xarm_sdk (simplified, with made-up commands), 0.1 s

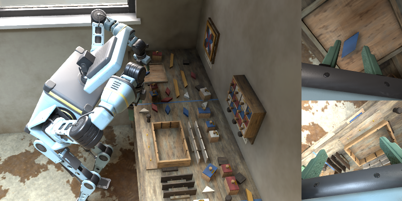R 418 -108 313, 0 0 -100, 0 100 0, 110. L 271 533 69, 12 28 -95, 92 -39 0, 44. Base. Camera 719 -977 1211, -19 71 -68, 96 27 2
right.set_servo_cartesian([418.4, -107.6, 313.3, 180.0, 0.0, 180.0])
right.set_gripper_position(850)
left.set_servo_cartesian([270.6, 533.5, 69.4, -179.7, -17.9, 66.8])
left.set_gripper_position(342)
base.move(0.0, 0.0, 0.0)

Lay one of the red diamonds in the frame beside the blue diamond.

right.set_servo_cartesian([418.5, -107.7, 313.2, 180.0, 0.0, 179.9])
left.set_servo_cartesian([283.0, 511.4, 113.9, -176.8, -15.4, 55.7])
base.move(0.0, 0.1, 0.0)
